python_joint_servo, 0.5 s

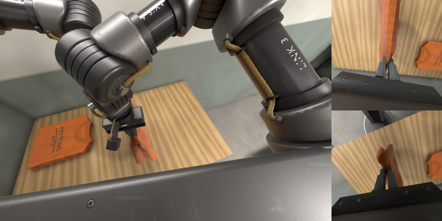R joints 118 -16 -94 115 -67 19 37, 301 87 394, 0 0 -100, -10 99 0, 8. L joints 116 18 -112 108 -70 20 4, 495 138 394, -1 0 -100, -11 99 0, 8. Torso joints 902. Base. Head -8 56. Camera 121 -10 785, 55 -8 -83, -14 -99 0
right.servo_j([2.051, -0.274, -1.649, 2.000, -1.175, 0.330, 0.647])
right.gripper.move(0.008)
left.servo_j([2.032, 0.323, -1.958, 1.880, -1.214, 0.353, 0.072])
left.gripper.move(0.008)
torso.move(0.902)
base.move(0.000, 0.000, 0.000)
head.move(-0.141, 0.979)

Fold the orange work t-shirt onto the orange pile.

right.servo_j([2.036, -0.278, -1.664, 2.000, -1.172, 0.313, 0.646])
right.gripper.move(0.006)
left.servo_j([2.019, 0.320, -1.969, 1.878, -1.203, 0.337, 0.071])
left.gripper.move(0.005)
torso.move(0.944)
head.move(-0.139, 0.979)
